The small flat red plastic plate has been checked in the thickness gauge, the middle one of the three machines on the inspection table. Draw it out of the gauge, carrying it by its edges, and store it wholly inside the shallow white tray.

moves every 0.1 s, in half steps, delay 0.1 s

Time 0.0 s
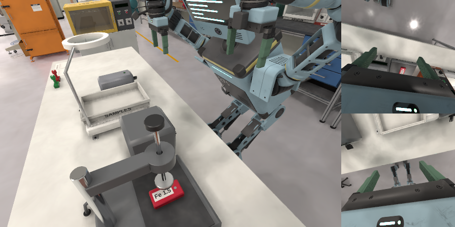C537 R485563451500600499460501592110e497545518 L548551376500600500540500408110e618530378

hold
L501500498
L505502489499498502500
L512504475498494503500
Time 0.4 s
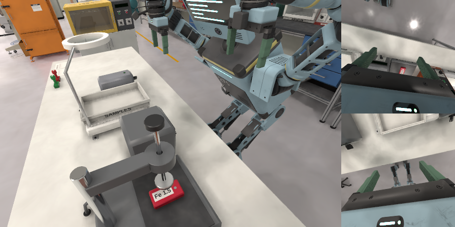C537 R485563451500600499460501592110e497545518 L549551375500600500540500408110e619530377

L522508460497490508500
L531512444496486509500e544522481
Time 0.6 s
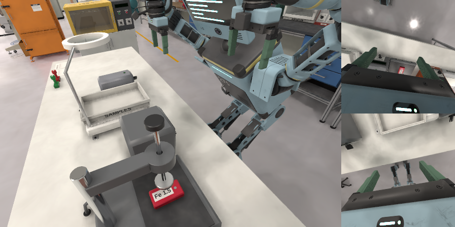C537 R484563451500600499460501592110e497545518 L550551372498600499543500410110e622532375

L540520430495482511500e552528480
L545528419494482513500e558540474
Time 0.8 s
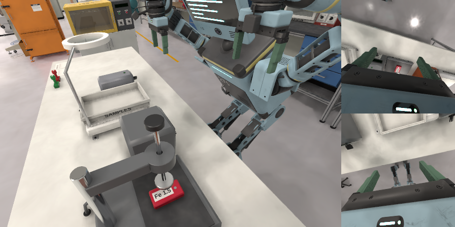C537 R485563451500600499460501592110e497545518 L554553365494600497548500412110e627535373

L548538411494482516500e562552469
L548550407494480516500e562562465
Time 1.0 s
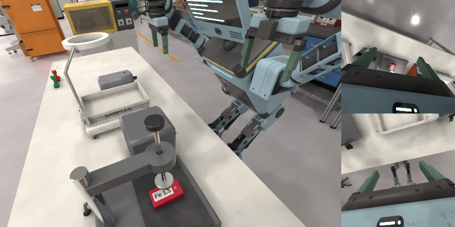C537 R484563451500600499460501592110e497545518 L559556356489599494554501416110e634540370

L547562409494482516500e560572461
L538572412494484513500e551580460
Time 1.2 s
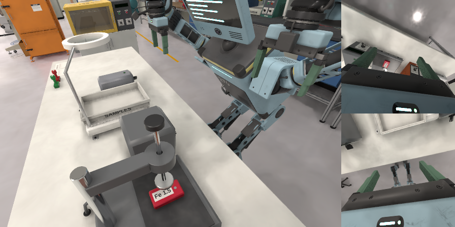C537 R485563451500600499460501592110e497545518 L564562346483598491560503420110e641548366

L525582420494488513500e541588457
L509590429494492513500e531594458
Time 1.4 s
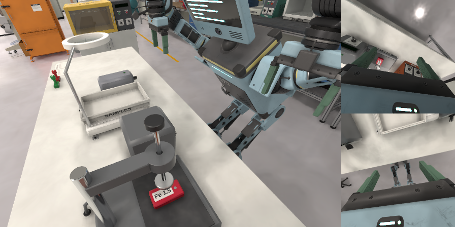C537 R485563451500600499460501592110e497545518 L569573334478597488565505424110e645558361

L490592443493498514500
L471592457493502514500
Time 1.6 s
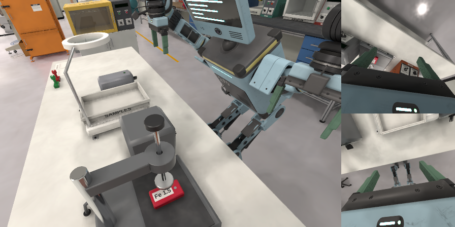C537 R485563451500600499460501592110e497545518 L569580329474596486566507425110e647569356

L452586470491506513500e488592461
L436576484489510512500e469586460
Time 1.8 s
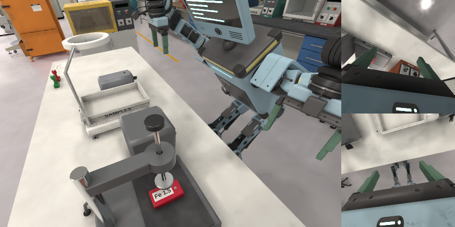C537 R485563451500600499460501592110e497545518 L565590324469594484564508424110e646579352

L423562499487514513500e461580464
L417550512486516514500e456570468
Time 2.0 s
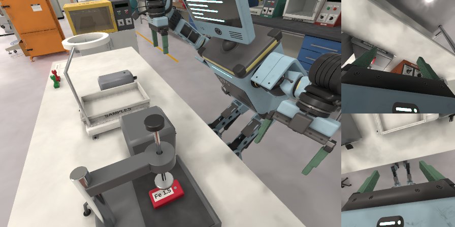C537 R485563451500600499460501592110e497545518 L555600323462591481559507420110e642587348

L413536521486516514500
L416522528486516514500
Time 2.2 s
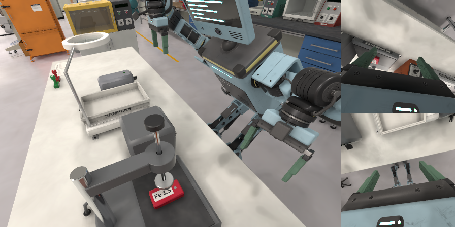C537 R484563451500600499460501592110e497545518 L549603325458588479555506417110e637594345

Re500500500 L421514531487518513500e451536484
L430506532488516511500e457524485
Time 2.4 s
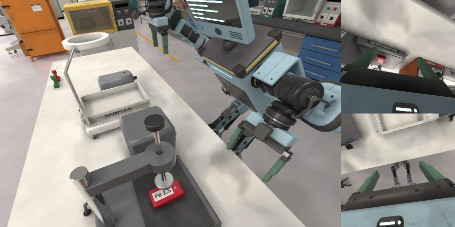C537 R484563451500600499460501592110e497545518 L539606328452585477550504413110e631598343

L444500530488512511500
L458498527492510509500
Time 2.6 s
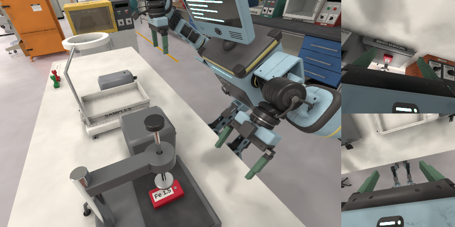C537 R484563451500600499460501592110e497545518 L532606331448582476544502410110e627600342

L471498519494508506500
L484498509
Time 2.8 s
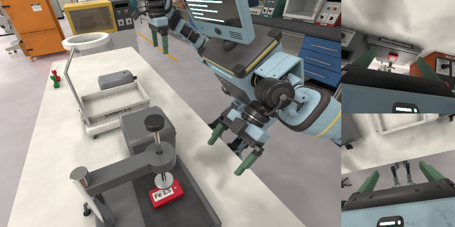C537 R485563451500600499460501592110e497545518 L528606334444579475541501409110e624602342

L496500502
hold
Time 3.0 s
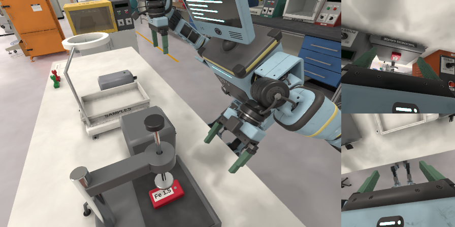C537 R484563451500600499460501592110e497545518 L527606334444579475540500409110e623602341

hold
hold
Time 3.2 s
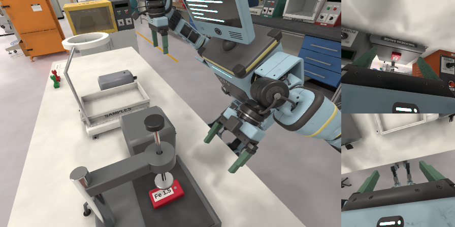C537 R485563451500600499460501592110e497545518 L527606334444579475540500409110e623602341

L484508492500500500463
L463516483
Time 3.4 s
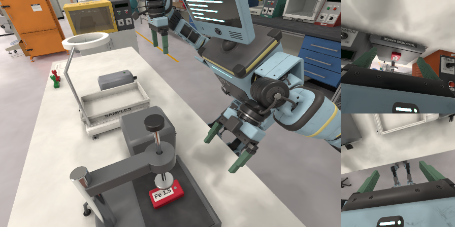C537 R485563451500600499460501592110e497545518 L527606334444579475541500409110e622603341

L445524475
L436528469e445522496
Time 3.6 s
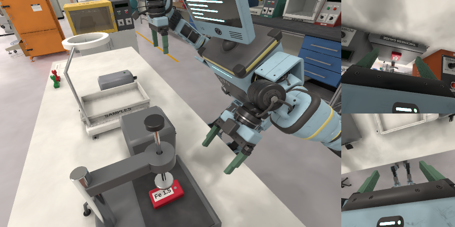C537 R485563451500600499460501592110e497545518 L522608332444579475540500409085e616606341

L433528467499500502500
L434528465
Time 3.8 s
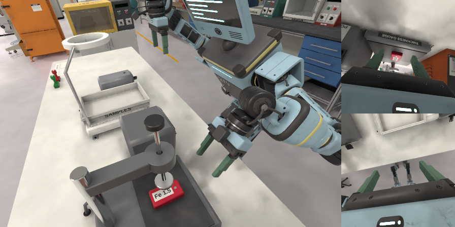C537 R485563451500600499460501592110e497545518 L515611328444579475540500409073e610608340

L433530467
L433528467
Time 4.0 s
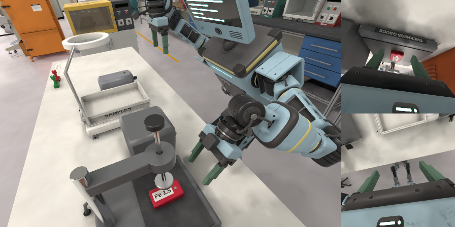C537 R485563451500600499460501592110e497545518 L508615324444579475540500408073e603610341

L440526471
L447522474
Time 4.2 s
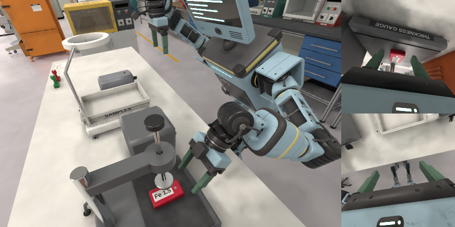C537 R484563451500600499460501592110e497545518 L500618321444579475540500408073e597612342

L460516480
L472510488
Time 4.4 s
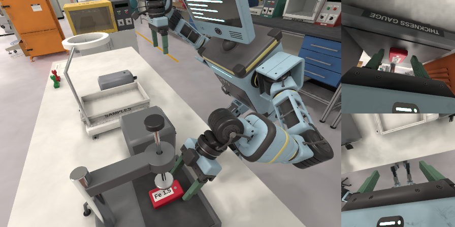C537 R484563451500600499460501592110e497545518 L495620318444579476540500408073e592613343

L487504494
hold
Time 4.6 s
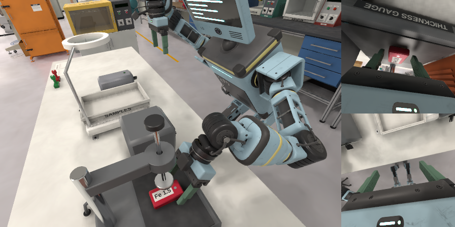C537 R484563451500600499460501592110e497545518 L493621317444579475540500408073e591613343

L500500500
hold
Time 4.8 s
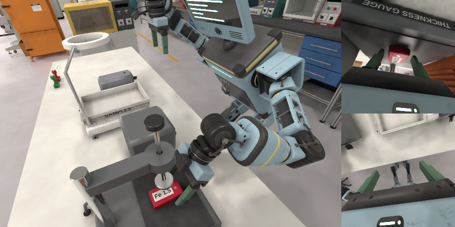C537 R485563451500600499460501592110e497545518 L493621317444579475540500409073e591613343

L500500500500500500470
hold
hold
